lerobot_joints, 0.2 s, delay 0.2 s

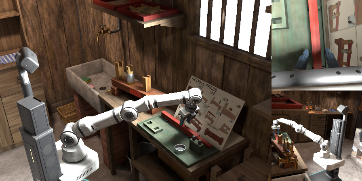R joints 53 60 21 17 111 -123, 521 -503 81, 9 33 -94, 97 -26 0, 42. Torso joints 258. Camera -791 -1380 1129, 64 61 -47, 67 -74 -5
{"j1.pos": 52.7, "j2.pos": 60.1, "j3.pos": 20.9, "j4.pos": 17.1, "j5.pos": 110.6, "j6.pos": -123.4, "grip.pos": 38, "t1.pos": 258.4}

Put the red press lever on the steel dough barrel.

{"j1.pos": 52.0, "j2.pos": 55.1, "j3.pos": 35.9, "j4.pos": 16.3, "j5.pos": 101.3, "j6.pos": -125.3, "grip.pos": 34, "t1.pos": 258.5}
